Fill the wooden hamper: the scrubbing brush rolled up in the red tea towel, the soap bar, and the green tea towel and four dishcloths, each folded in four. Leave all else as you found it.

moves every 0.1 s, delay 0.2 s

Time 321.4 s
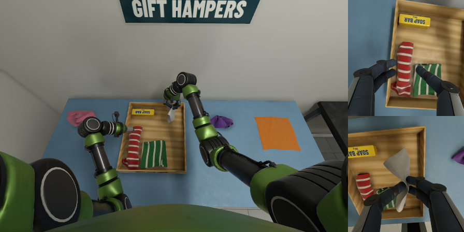C560 R498684372501600500600499499000t500491643i512508645m488508645e545641289 L431688335502593537600498500040t500529646i512472647m488472647e452654236 E500560

B510540500
B509536500
B508531500
B506526500
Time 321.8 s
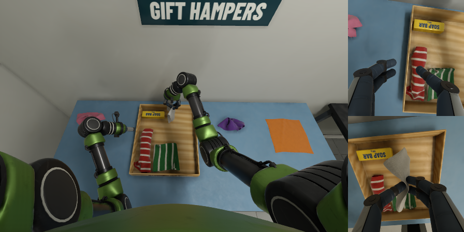C560 R498684372500600500600500499000t500491643i512508645m488508645e544641289 L432688335502593537600498500040t500529646i512472647m488472647e451654236 E500560

B505521500
B504516500
B502511500
B501506500
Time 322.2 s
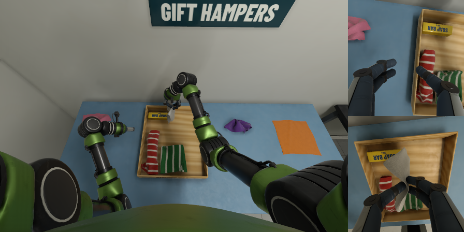C560 R498684372501600500600499499000t500491643i512508645m488508645e543641290 L432688335502593537600498499040t500529646i512472647m488472647e451654237 E500560

hold
hold
hold
hold
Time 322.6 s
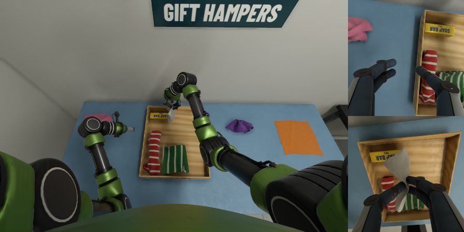C560 R498684372500600500600500499000t500491643i512508645m488508645e542641290 L432687335502593537600498499040t500529646i512472647m488472647e449654237 E500560

hold
hold
hold
hold
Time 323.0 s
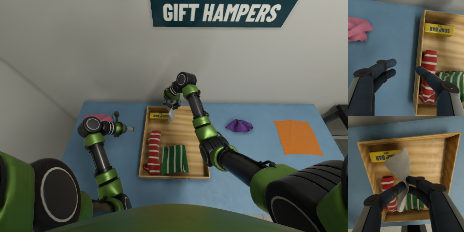C560 R497684372500600500600500499000t500491643i512508645m488508645e541641290 L431687335502593537600498500040t500529646i512472647m488472647e449654237 E500560

hold
hold
hold
hold
hold
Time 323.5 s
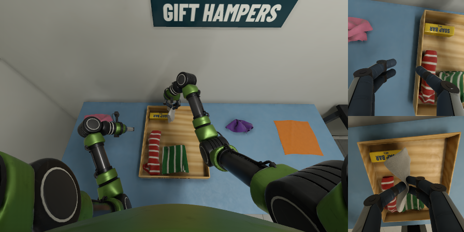C560 R497684372500600500600500499000t500491643i512508645m488508645e541641290 L431687335502593537600498500040t500529646i512472647m488472647e449654237 E500560

R501502499 L501502499
R501509499e500508501 L501509499e500509501
R501518499e500517501 L501518499e500518501
R501526499e500524501 L501526499e500525501
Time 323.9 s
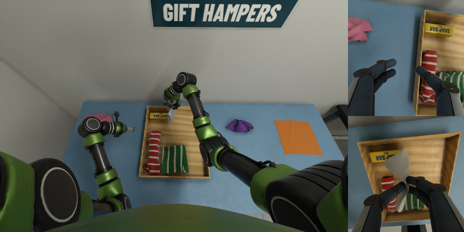C560 R497684372500600500600500499000t500491643i512508645m488508645e541641290 L431688335502593537600498500040t500529646i512472647m488472647e449654237 E500560

R500528499e500525500 L500528499e500526500
R500526499e500525501 L500527499e500525500
R500522499e500524501 L500522498e500525501
R501514499e500520502 L501514498e499522502
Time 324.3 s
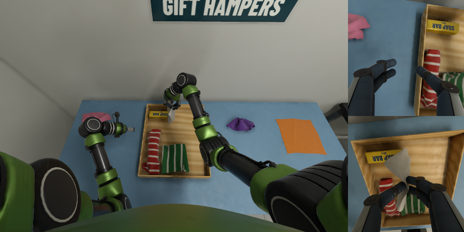C560 R498685372500600500600500499000t500491643i512508645m488508645e541641290 L431689335502593537600498499040t500529646i512472647m488472647e449654237 E500560

hold
hold
hold
hold
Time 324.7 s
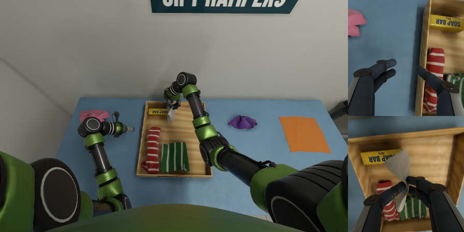C560 R498684372500600500600500499000t500491643i512508645m488508645e541641290 L431687334502593537600498500040t500529646i512472647m488472647e449654237 E500560

hold
hold
R502505504
R505510509
R507513511
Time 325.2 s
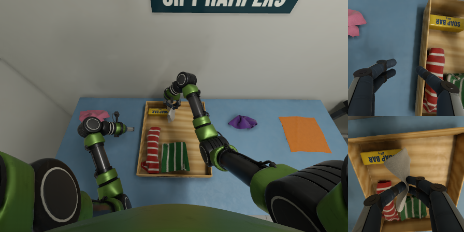C560 R498684372500600500600500499000t500491643i512508645m488508645e541641290 L431687335502593537600498500040t500529646i512472647m488472647e449654237 E500560

R507514510
R507513508
R507513506
R507513502
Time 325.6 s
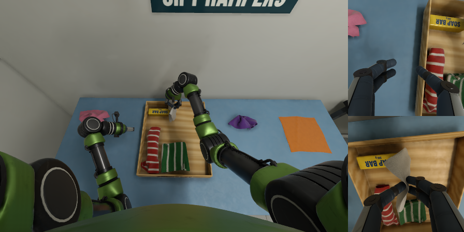C560 R500689376500600500600500499000t500491643i512508645m488508645e541640293 L431687335502593537600498500040t500529646i512472647m488472647e449654237 E500560

R507512500501499501500
R507512499
R508512499
R508511499
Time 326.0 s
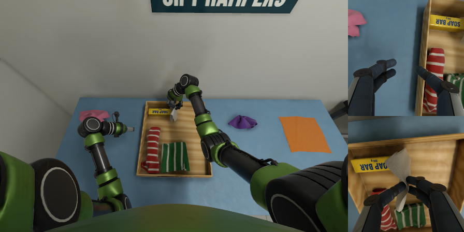C560 R502694377500600500600500500000t500491643i512508645m488508645e542639294 L431687334502593537600498500040t500529646i512472647m488472647e449654237 E500560

R509511499
R510511499500500501500
R511512499500500503500
R512512499500500504500
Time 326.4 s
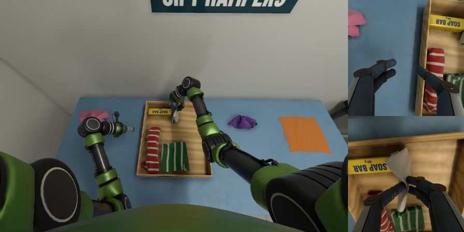C560 R505698377499600500600501500000t500491643i512508645m488508645e543640293 L431687334502593537600498500040t500529646i512472647m488472647e449654237 E500560

R513512499500500505500i500493498
R514512499500500505500
R515511499500500504500
R510507499
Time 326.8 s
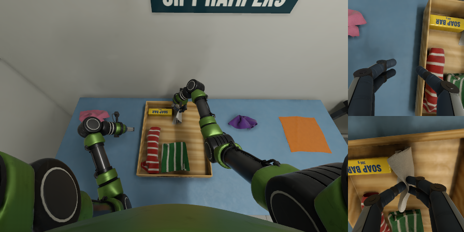C560 R509703377494600500600506500000t500491643i512508645m488508645e546640293 L431687335502593537600498500040t500529646i512472647m488472647e449654237 E500560

R505503499
hold
hold
hold
